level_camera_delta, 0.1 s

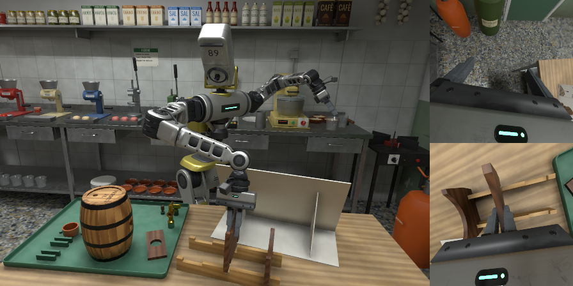R 60 476 682, -9 95 -30, -96 0 28, 12. L 606 237 1360, 58 78 -22, -35 0 -94, 110. Base. Camera 1403, 0 29 96, 100 -2 0

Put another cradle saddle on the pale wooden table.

R500507501500499500488 B500500500
